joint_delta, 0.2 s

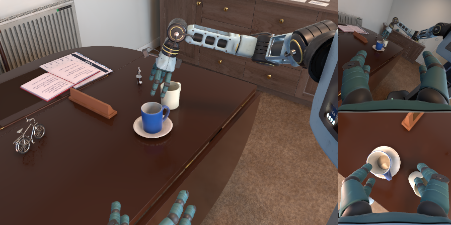R joints -17 59 33 90 -115 83 -102, 413 -587 164, 33 0 -94, -7 -100 -2, 93, tips 18 -55 132, 19 55 131, -19 54 131, -19 -54 131. L joints 45 20 -29 63 -59 94 -149, 504 44 296, -31 -95 -7, -89 27 38, 112, tips 19 66 131, 19 -66 131, -19 -66 131, -19 66 131. Torso joints 719. Camera 530 383 764, -13 -79 -60, -99 16 0

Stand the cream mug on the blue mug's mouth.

R448462629411561486238501t500500500i500500500m500500500r500500500 L500500500498500500499500
